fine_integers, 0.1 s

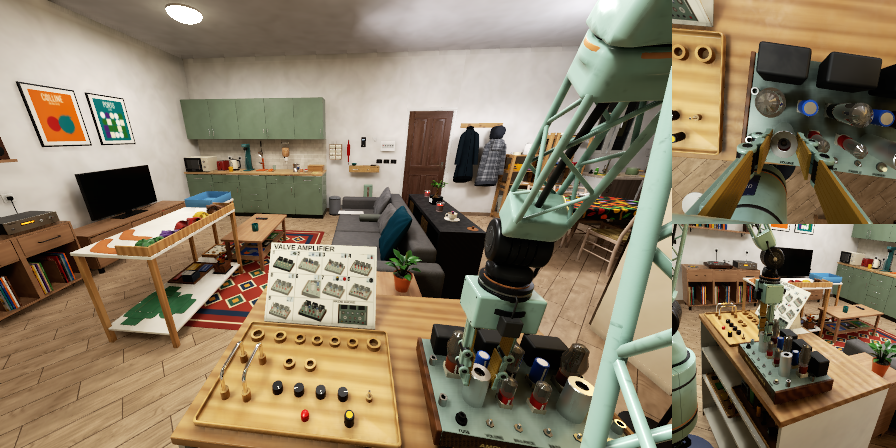R 363 -254 1022, 0 0 -100, -43 -90 0, 45. Base. Head -17 20. Camera 69 183 1545, 90 -27 -34, -29 -96 0
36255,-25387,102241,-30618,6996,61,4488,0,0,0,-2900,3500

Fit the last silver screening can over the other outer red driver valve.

36247,-25384,102240,-30624,7001,40,3522,6,2,3,-2895,3500
